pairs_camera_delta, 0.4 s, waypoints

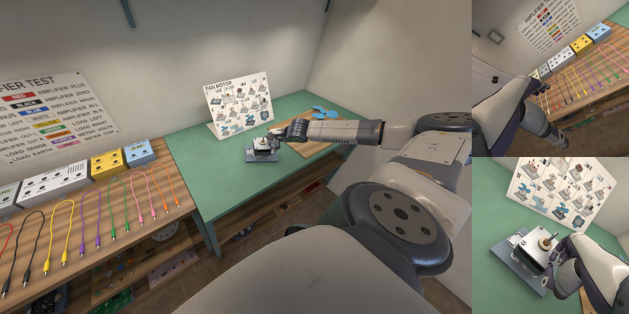R 170 -47 773, -8 63 77, -26 -76 60, 4, tips 18 33 106, 18 61 108, 6 43 74, -10 40 66, -21 39 60. L -518 191 131, 0 69 73, 59 59 -55, 96, tips 15 12 123, 21 -106 124, 4 -106 125, -13 -107 122, -28 -104 102. Base. Camera 613, 0 -69 -73

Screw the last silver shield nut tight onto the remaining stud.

R: position x=-1 y=+1 z=+0 rotation rx=+0.0 ry=+1.0 rz=+1.5 grip=-4 thumb thumb_x=+0 thumb_y=+2 thumb_z=+0 index index_x=+1 index_y=-7 index_z=+0 middle middle_x=+0 middle_y=+0 middle_z=+0 ring ring_x=+0 ring_y=+0 ring_z=+0 little little_x=+0 little_y=+1 little_z=-1 | L: position x=+0 y=+0 z=+0 | base forward=+0 left=-1 turn_left=+0.0
